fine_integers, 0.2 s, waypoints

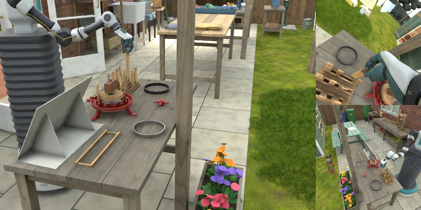R 628 -217 1036, 0 -1 -100, 94 -35 0, 2, tips 15 40 125, 23 57 126, 7 56 125, -10 42 58, -22 41 52. Base. Camera 705 -2153 1509, 5 92 -40, 100 -6 -1
62787,-21693,103632,25716,17928,-28,216,1537,3952,12469,2334,5704,12555,671,5632,12538,-969,4152,5784,-2177,4129,5215,0,0,0

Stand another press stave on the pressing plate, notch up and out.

61119,-24610,107342,25727,17935,-36,0,1617,4734,12236,2265,5330,12434,635,5218,12367,-971,4224,5713,-2126,4052,5263,0,-6,-2
